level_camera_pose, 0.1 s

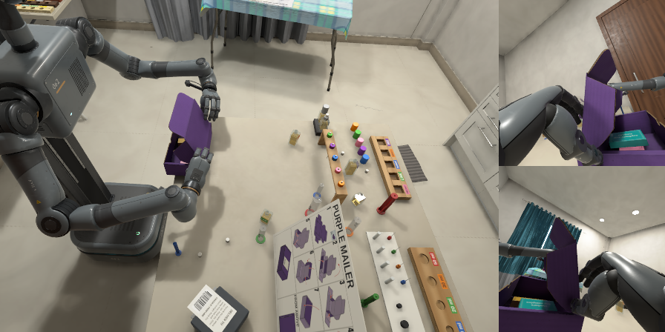R -135 827 648, -2 56 83, 39 -76 52, 32, tips 17 23 123, 26 71 124, 6 71 124, -14 66 121. L -127 826 862, -7 57 -82, -38 75 55, 54, tips 20 6 123, 25 -66 125, 6 -63 123, -14 -60 121. Base. Camera 941, 5 80 60, 100 -6 0
R466707412498556583539424552032t500500500i500500500m500500500r500500500 L468707465493557418462575555054t500500500i500500500m500500500r500500500 B500500500

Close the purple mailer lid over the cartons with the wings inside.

R466709411499565576531428562033t500498500i500502500m500502500r499504500 L468709467494565425472571564038t497492502i499518496m500507500r500504500
